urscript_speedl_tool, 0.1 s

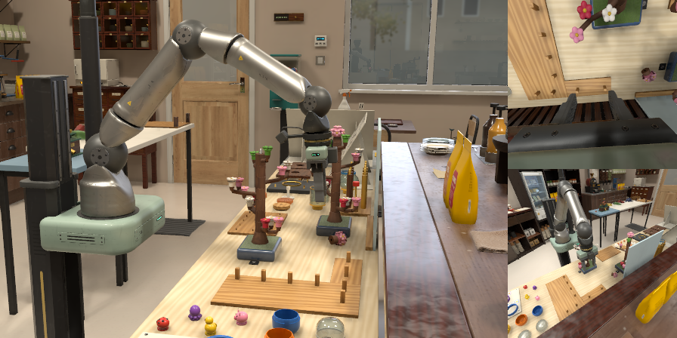R 164 335 1376, 8 100 -2, 21 0 98, 55. Camera 526, 0 19 98, 100 0 0

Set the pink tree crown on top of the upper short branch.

speedl(in_tool([-0.106, 0.119, 0.101, -0.10, -0.15, -0.73]), a=5)
rq_move(128)
